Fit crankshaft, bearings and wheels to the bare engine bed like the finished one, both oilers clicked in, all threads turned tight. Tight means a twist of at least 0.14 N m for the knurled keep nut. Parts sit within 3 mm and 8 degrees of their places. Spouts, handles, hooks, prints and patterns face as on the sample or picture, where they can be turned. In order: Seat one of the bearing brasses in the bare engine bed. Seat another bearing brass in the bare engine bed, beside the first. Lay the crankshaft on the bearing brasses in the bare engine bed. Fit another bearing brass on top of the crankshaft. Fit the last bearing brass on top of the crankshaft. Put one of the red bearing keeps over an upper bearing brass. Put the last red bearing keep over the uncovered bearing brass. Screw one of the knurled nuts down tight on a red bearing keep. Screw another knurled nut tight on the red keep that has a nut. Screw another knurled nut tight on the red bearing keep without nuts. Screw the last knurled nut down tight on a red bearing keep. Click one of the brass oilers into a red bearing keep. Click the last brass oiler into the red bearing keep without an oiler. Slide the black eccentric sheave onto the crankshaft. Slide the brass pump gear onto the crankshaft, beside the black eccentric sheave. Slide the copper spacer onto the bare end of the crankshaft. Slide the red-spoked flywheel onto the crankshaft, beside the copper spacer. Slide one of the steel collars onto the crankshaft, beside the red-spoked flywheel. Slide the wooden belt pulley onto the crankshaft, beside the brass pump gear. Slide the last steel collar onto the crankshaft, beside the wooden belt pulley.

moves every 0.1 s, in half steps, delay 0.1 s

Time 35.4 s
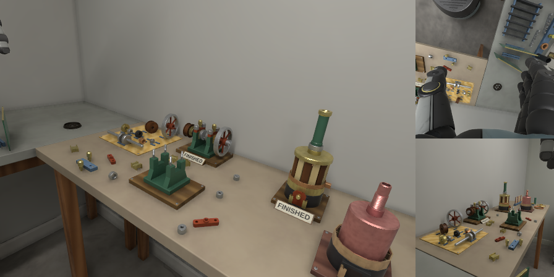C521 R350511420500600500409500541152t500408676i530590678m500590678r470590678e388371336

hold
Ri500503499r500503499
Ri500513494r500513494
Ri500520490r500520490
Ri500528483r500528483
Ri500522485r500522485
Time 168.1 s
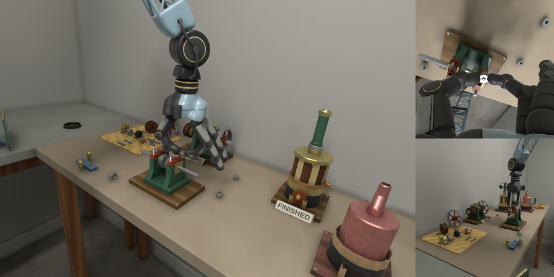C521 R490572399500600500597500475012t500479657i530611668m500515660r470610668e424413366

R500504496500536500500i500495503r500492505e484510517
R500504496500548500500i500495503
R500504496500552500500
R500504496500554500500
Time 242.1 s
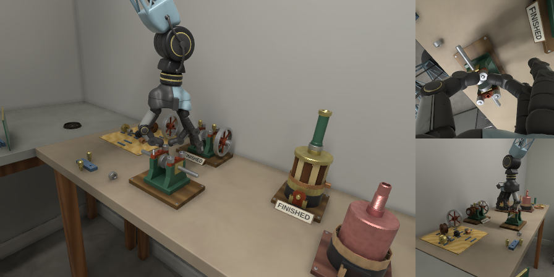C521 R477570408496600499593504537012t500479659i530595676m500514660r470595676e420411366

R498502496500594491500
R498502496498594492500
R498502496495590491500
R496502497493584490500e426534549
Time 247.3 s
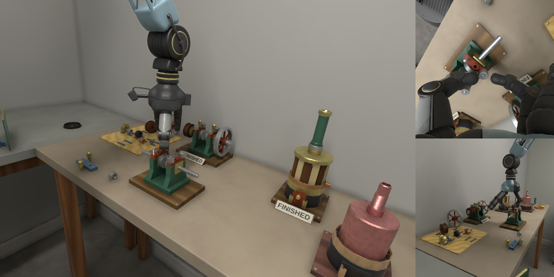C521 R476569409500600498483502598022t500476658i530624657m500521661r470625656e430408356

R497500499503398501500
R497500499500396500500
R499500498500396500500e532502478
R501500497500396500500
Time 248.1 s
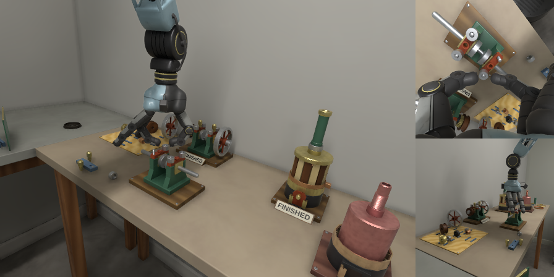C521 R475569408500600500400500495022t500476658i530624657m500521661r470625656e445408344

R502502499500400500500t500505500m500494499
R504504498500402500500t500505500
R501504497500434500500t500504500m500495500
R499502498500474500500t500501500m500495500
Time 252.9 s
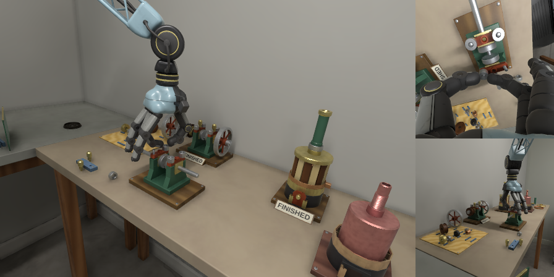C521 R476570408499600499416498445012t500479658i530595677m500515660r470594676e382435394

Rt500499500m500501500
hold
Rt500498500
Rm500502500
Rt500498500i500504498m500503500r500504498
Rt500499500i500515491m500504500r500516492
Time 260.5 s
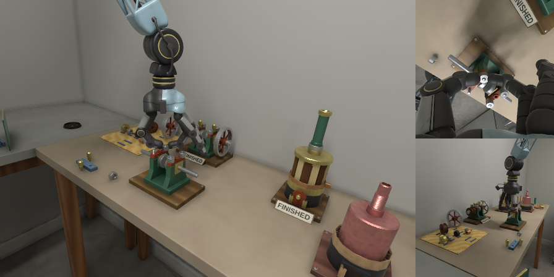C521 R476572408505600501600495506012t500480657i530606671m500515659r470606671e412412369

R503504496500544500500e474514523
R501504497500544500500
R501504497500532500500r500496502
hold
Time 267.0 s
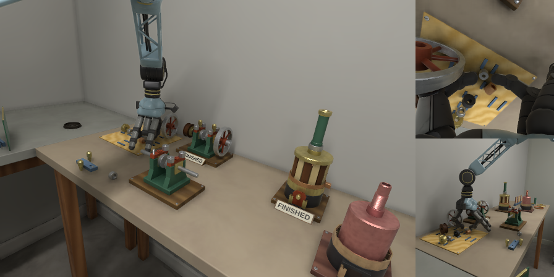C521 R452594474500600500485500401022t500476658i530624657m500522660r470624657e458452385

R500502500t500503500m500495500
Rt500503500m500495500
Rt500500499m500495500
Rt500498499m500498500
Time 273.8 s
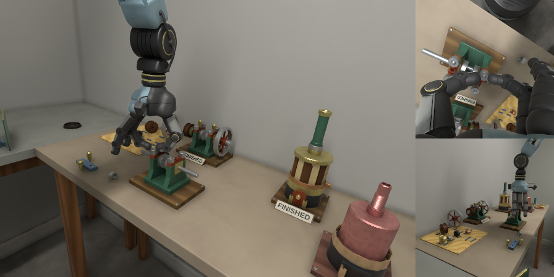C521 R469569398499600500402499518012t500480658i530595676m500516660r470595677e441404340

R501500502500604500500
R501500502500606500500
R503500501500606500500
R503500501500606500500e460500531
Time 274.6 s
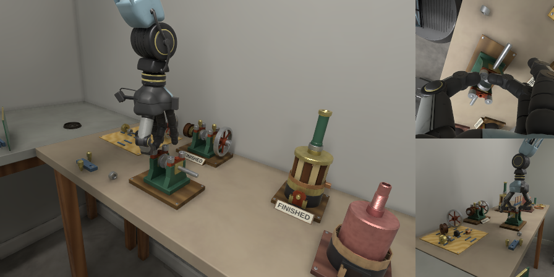C521 R469569399500600500528500596012t500480658i530595676m500515660r470595677e425404351

R502500499508598493500
R499502498508590489500
R500502500506586490500
R500502500502588495500
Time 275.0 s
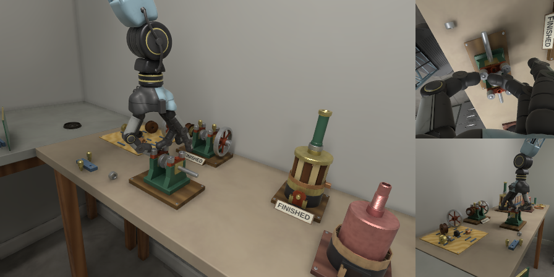C521 R470569399506600503586493551011t500480658i530595676m500515660r470595677e416404355

R500502500500592500500
R500502500500596500500
R502502499501600502500
R502502499503604505500
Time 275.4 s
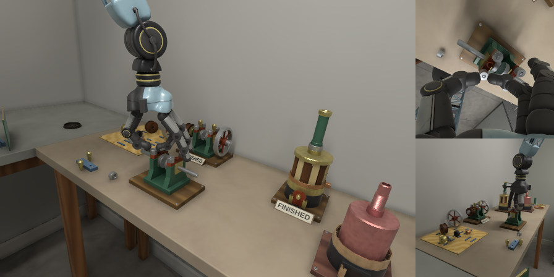C521 R470569398508600499598492485011t500480658i530595676m500515660r470595677e406407363

R502502499506608511500t500504499m500492496
R502502499507608510500e482522530
R502502499506606506500
R500502500506608503500
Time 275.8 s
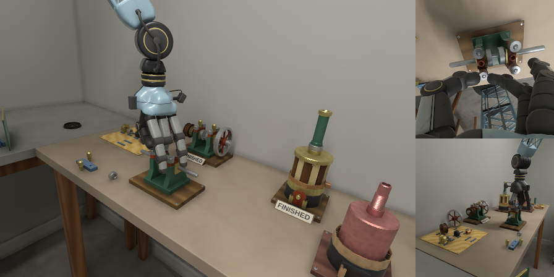C521 R470569398502600498566498424011t500480658i530595676m500515660r470595677e400411370

R500502500510610501500
R499502498512606501500
R500502500510600497500
R498504501505596497500e449524528
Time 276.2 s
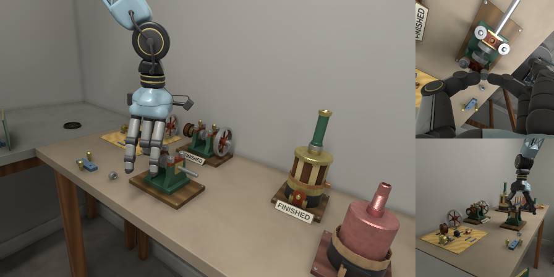C521 R470569398501600506481506402011t500480659i530595676m500515660r470595677e394414374

R498504501502588499500
R499504503500582500500
R501502502500558500500
R501502502500524500500
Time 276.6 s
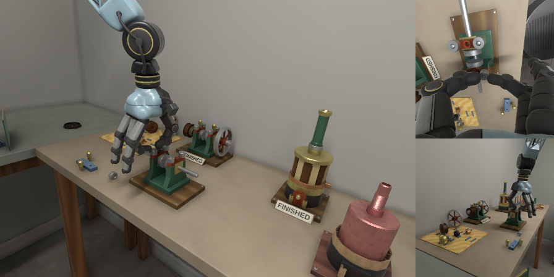C521 R469569398506600506424509436011t500480659i530595676m500515660r470595677e383420380

R503504501500504500500
hold
R500500500500500500500
hold
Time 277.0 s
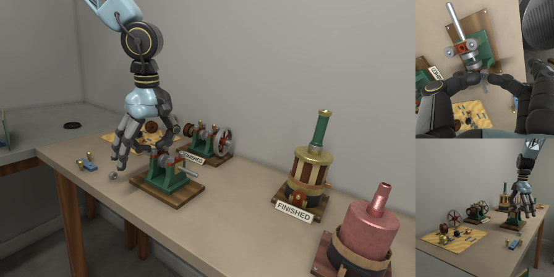C521 R469569398508600505417509445011t500480659i530595676m500515660r470595677e381421381

hold
hold
hold
R500500500500500500500
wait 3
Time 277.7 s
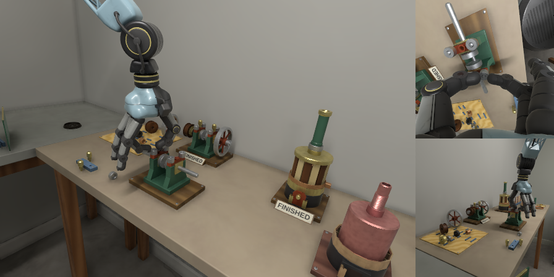C521 R469569398508600505416509446011t500480659i530595676m500515660r470595677e381421381

Rt500503498m500496498
Rt500501500m500499500
Rt500499500m500501500
hold
Rt500498500m500502500
Rt500497500i500510495m500504500r500510495
Rt500499499i500517491r500517491
Ri500517490r500517490
R500500500500486500500t500499499i500516489m500502500r500516489
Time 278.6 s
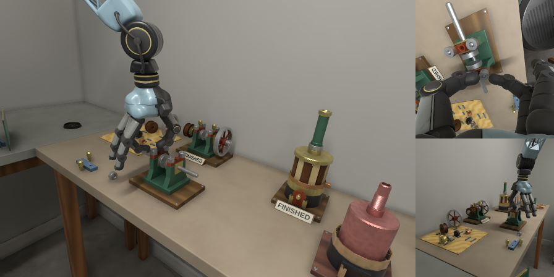C521 R469569398507600505416509446016t500478659i530599674m500518660r470600674e381421381

R501500497500456500500t500498500i500514489m500503500r500514490
R503498496500432500500i500511492r500511491
R503498496498420501500i500507495
R502498499495412503500t500499500r500503497
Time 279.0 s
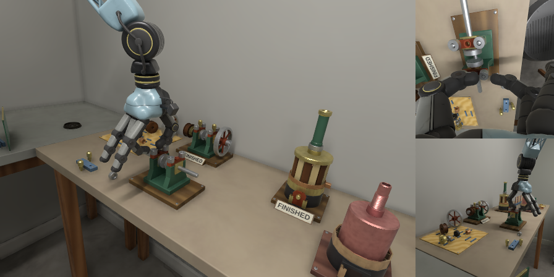C521 R469569398506600507435509424021t500477658i530622659m500521660r470621660e387417377

R503498501492404502500
R504498503491396500500r500501499
R503498501488392499500e528492489
R501498502490392499500
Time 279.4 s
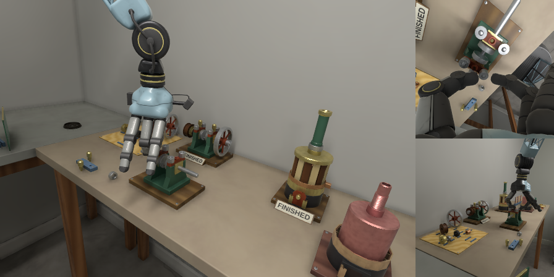C521 R470569398501600504501504400022t500476658i530624657m500522660r470624657e396413372

R501500502495394498500
R503500501493392495500
R501500502492390489500
R497500504494394489500
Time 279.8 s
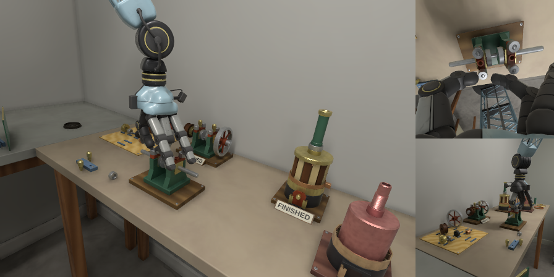C521 R470569398502600498574497433022t500476658i530624657m500522660r470624657e402410368

R497500499497398495500
R502500499499402498500
R500500500500404500500
R498498501499408503500
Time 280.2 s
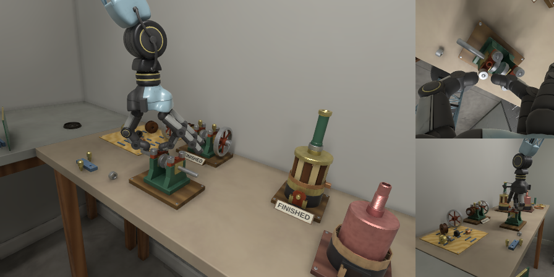C521 R470569398509600500599491505022t500476658i530624657m500522660r470624657e408406361

R500498500498412508500
R501500502495416512500e549498478
R501500502493412508500
R499500503494402506500
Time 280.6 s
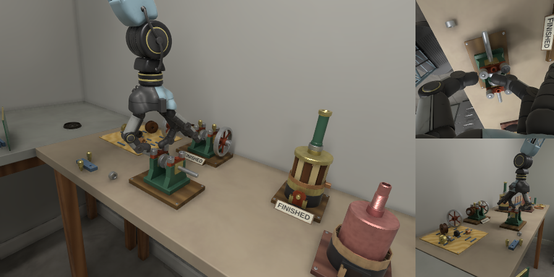C521 R470569399505600503580495560022t500476658i530624657m500522660r470624657e419404354

R498498501495396503500
R499500498496394502500
R497500499500394500500
R497500499501396502500
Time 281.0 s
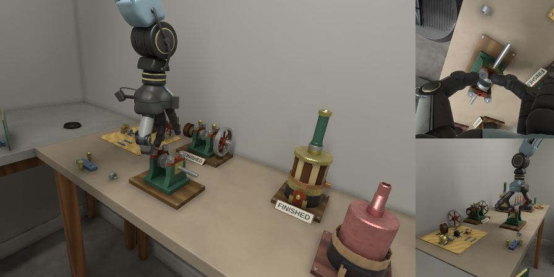C521 R470569399501600500518500598022t500476658i530624657m500522660r470624657e427404350

R499500498500396500500
R499500498500398500500
R499500498500400500500
R499500498500400500500
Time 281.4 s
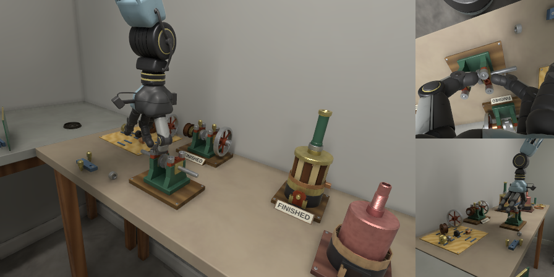C521 R469569399501600500435500576022t500476658i530624657m500522660r470624657e434404344

R499500498500398500500
R498500496500398500500
R500500496499396498500
R501500497501392493500
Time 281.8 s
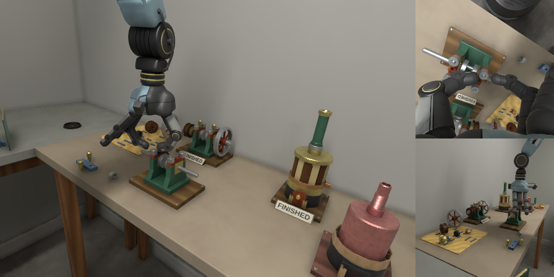C521 R469569398500600500400500509022t500476658i530624657m500522660r470624657e441404338

R499502498503390489500t500502500m500498500
R499502498504394491500t500505500m500495500
R501504497506402494500
R504504498504434498500t500504500m500495500
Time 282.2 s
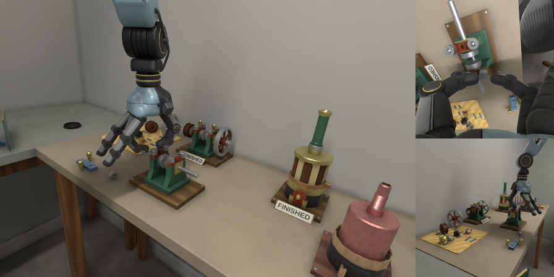C521 R469569398505600504426507434019t500478658i530624657m500520660r470624657e447404333

R501500497502474499500t500499500m500495500
R497500499m500495500
Rt500498499m500495500
R500500500500504500500t500501499m500499500
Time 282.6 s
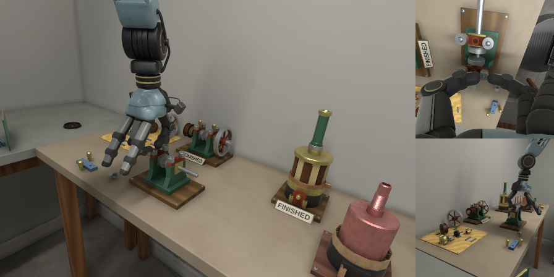C521 R469570398505600507449509415012t500479658i530624657m500514660r470624657e450405329

R501500502499534503500t500503498i500499501m500497498r500498502
R499500503497572504500t500505498i500495504m500495497r500495505e468496533
R497500504495596507500t500505498i500492507m500494496r500493506
R500498504494606510500t500506498i500492506m500493496r500492506
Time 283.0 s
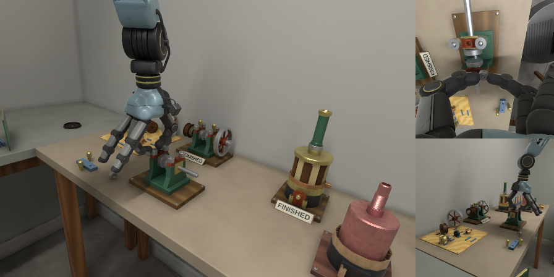C521 R469570398504600506434508425012t500478658i530624658m500514660r470624658e447405332

R502500504496608509500i500492506r500492506
R502500504498608505500t500505498i500492506m500492496r500492506
R499500503499606503500i500492505r500492505
R501500502501606502500i500492505r500492505
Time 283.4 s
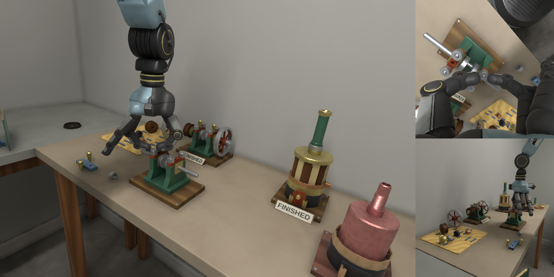C521 R469569398501600500400501504012t500480658i530613667m500515661r470613666e442405339

R501500502500606500500i500493504r500492505
R501500502500606500500i500492504r500492505
R504500503500606500500r500492505
R503500501500604500500i500494503m500491495r500494503
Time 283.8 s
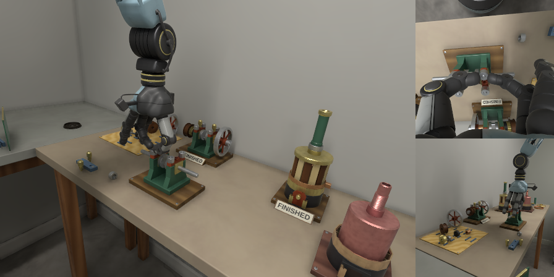C521 R469569399500600500434500575012t500480658i530603672m500515661r470603672e435404344

R503500501500604500500i500494503e462500530
R504500500500606500500
R504500500500606500500r500498501
R504500500504606498500
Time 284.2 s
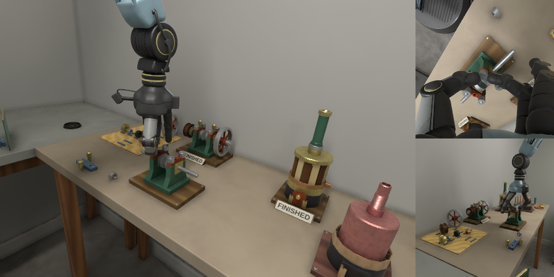C521 R469569399500600500497500600012t500480658i530597675m500515661r470597675e427404350

R504500498504604495500
R503500496506598494500
R501502497509590491500
R501502497506586490500
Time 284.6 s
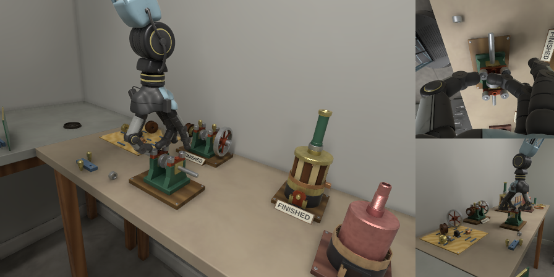C521 R470569399503600502575496566012t500479658i530595676m500515661r470596676e420404354

R501502497502588495500
R502502499499592498500
R501502497500596500500
R501502497500598500500e449526548
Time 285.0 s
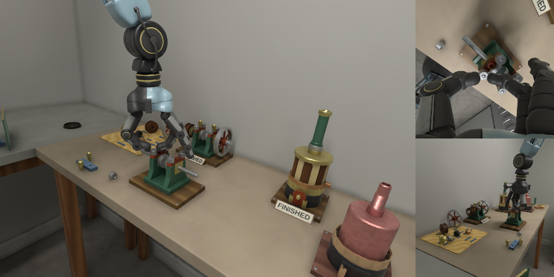C521 R470569398508600500600492505012t500479658i530595676m500514661r470596676e409406361

R501502497503604505500
R501502497506608511500
R501502497507608510500
R499502498506606506500
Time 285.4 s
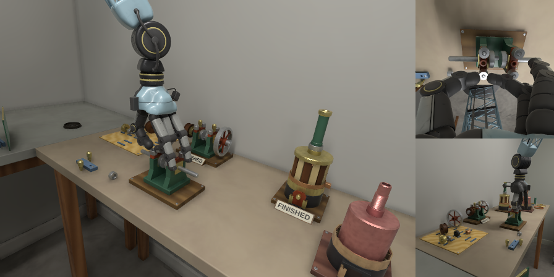C521 R470569398504600498581495441012t500479658i530595676m500514661r470596676e401410369

R499502498506608503500
R497502499510610501500
R497502499512606501500e463512515
R496502500509600500500
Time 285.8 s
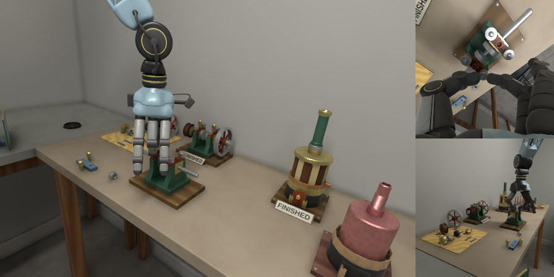C521 R470569398500600502512502401011t500479658i530595676m500514660r470596676e396413373

R496502502505596497500
R496502502504590498500
R497502504500584500500
R497502504498560501500
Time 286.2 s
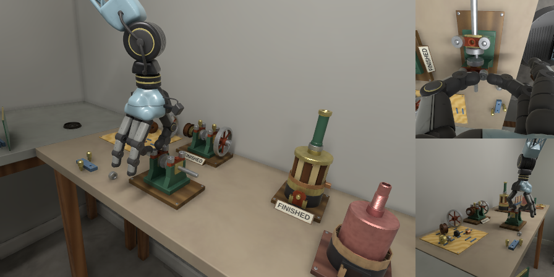C521 R469569398505600507441509420011t500479659i530595676m500514660r470596676e386418378

R499502503499526498500
Rm500493497r500499500
hold
hold
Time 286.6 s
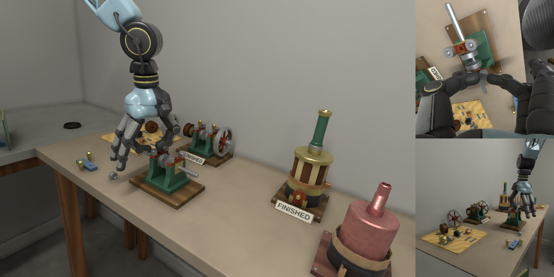C521 R469569398508600505417509446011t500479659i530595676m500514660r470595676e380421381

Rt500502499m500497499
Rt500499500m500499500r500501500
Rm500501500
hold
Rt500498500m500502500
Rt500497500m500502500
Rt500498500i500504498m500503500r500503498
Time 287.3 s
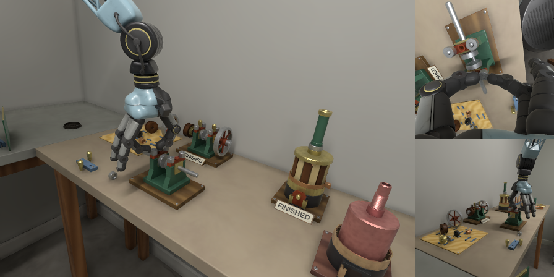C521 R469570398508600505417509445014t500478658i530595676m500515660r470596676e380422381

Rt500502500i500516491m500502500r500516491
R500498500500478500500t500500499i500522487m500504500r500517490
R502498499500444500500t500499499i500519488m500505500r500518489
R503496496500424500500i500514490m500504500r500515489
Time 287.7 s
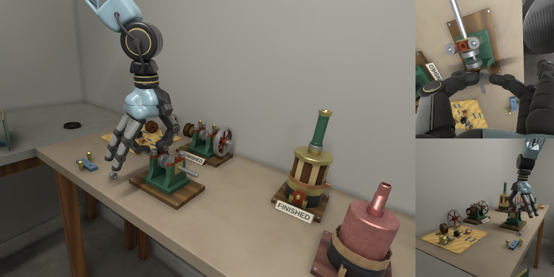C521 R469570398507600506424509435018t500477658i530612667m500519660r470610668e382421380

R504496498496412502500i500509493r500511491e551472473
R502498499495406503500
R503500501492400502500i500503497r500505496
R504498500489394501500
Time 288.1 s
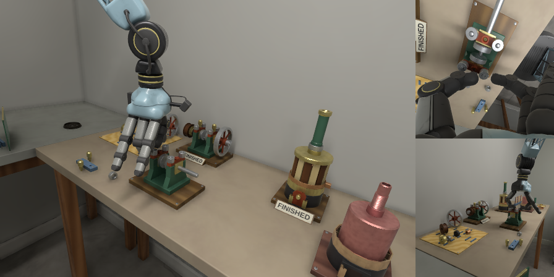C521 R469569398502600506472507404022t500476657i530623659m500522660r470620661e393414374

R503498501488392499500
R502500504492392498500i500504497r500501499
R501500502493392495500e519488481
R500500500491392491500i500502498
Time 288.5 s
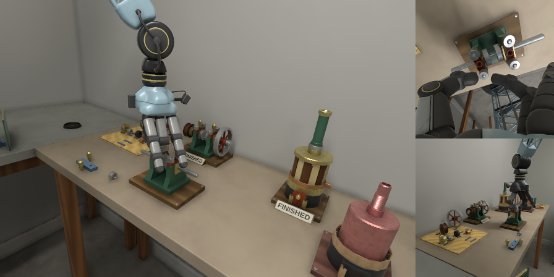C521 R470569398501600499559498419022t500476657i530623658m500522660r470625657e400412370

R497500504493394490500
R499500503496396493500
R502500499500400496500
R500498500502402499500
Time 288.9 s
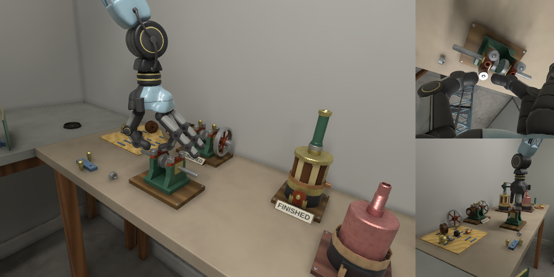C521 R470569398508600497597491477023t500476657i530625657m500522660r470625657e404408365

R498498501500404500500
R500500500498410505500
R500500500494416510500
R503498501492414511500
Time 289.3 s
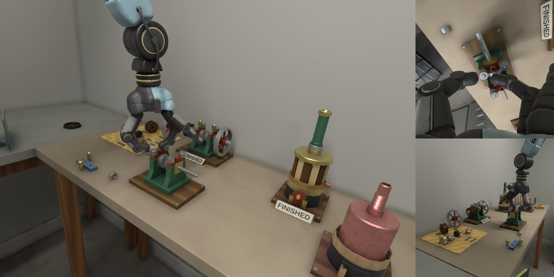C521 R470569399506600503584493553023t500476657i530624657m500522660r470625657e415404356

R501498502493406508500
R498500501496400505500
R497500499496396502500
R498500501498394501500
